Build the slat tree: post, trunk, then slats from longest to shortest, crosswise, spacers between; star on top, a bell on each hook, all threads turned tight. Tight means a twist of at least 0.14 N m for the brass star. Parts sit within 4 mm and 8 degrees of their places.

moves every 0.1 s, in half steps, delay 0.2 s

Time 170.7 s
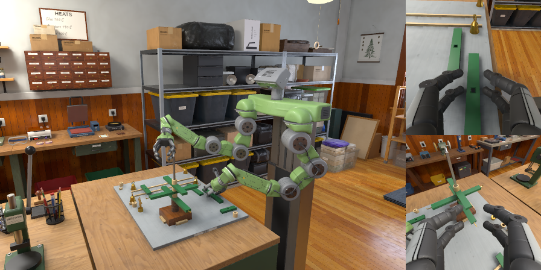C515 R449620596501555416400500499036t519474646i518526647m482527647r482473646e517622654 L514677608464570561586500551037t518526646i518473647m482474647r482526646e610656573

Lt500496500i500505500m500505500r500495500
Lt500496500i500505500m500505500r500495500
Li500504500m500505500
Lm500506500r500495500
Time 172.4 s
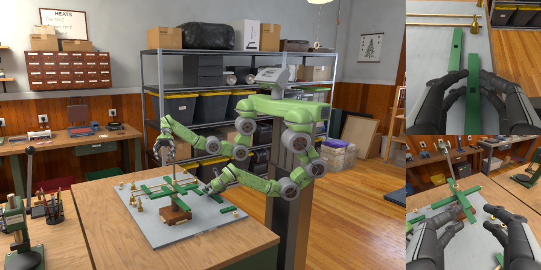C515 R449620596501555416400500499036t519474646i518526647m482527647r482473646e517622654 L514677608464570561586500551017t518516647i518484647m482480648r482519647e610656573

L492428490500494500500
L484414478500488500500m500508497r500493498
L472412461500480500500m500508497r500492497
L462414450500474500500r500491497
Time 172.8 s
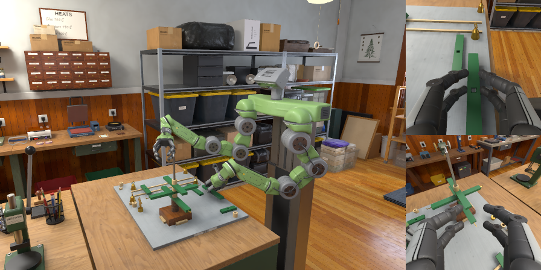C515 R449620596501555416400500499036t519474646i518526647m482527647r482473646e517622654 L512666607462571560585500553017t518516647i518484647m482482648r482520648e606651572

L455416443500472500500m500508497
L455416443498472501500m500509497r500490497
L458416445499470503500
L461414446501468502500r500489496
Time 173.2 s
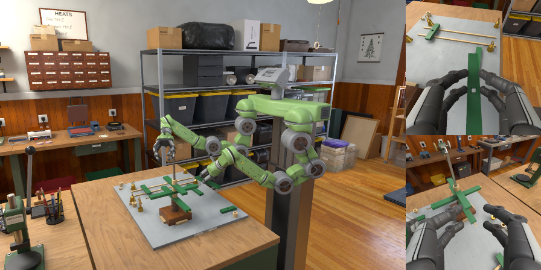C515 R449620596501555416400500499036t519474646i518526647m482527647r482473646e517622654 L505650597453571553575500566017t518516647i518484647m482482647r482520648e600646571

L462412450504462505500r500488496
L465408453505458509500m500510496r500488496
L471404457506452513500r500488496
L475402464508446516500r500487496
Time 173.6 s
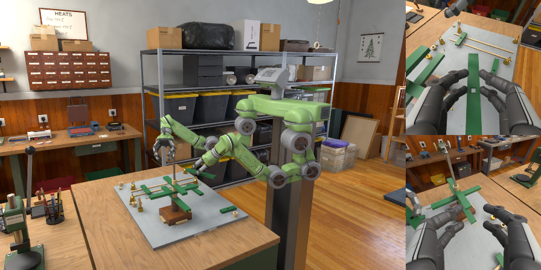C515 R449620596501555416400500499036t519474646i518526647m482527647r482473646e517622654 L495632585441570541557500582017t518516647i518484647m482482647r482519647e591637569

L477400470507442521500m500511496r500487495
L476402472505438521500r500486495
L466410463501436516500m500512496
L454422450499436504500r500486495
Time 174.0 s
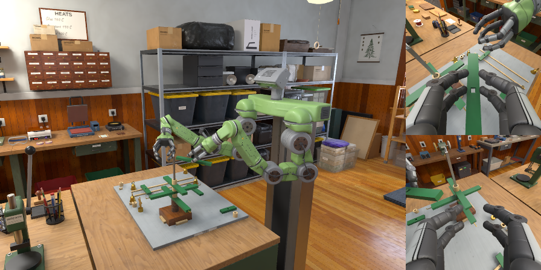C515 R449620596501555416400500499036t519474646i518526647m482527647r482473646e517622654 L487609576421559514517499599017t518517647i518484647m482482647r482519647e584630571

L443438437499440492500
L436456431501446483500m500513495r500485495
L438472430503452478500
L447484438506460479500m500514495
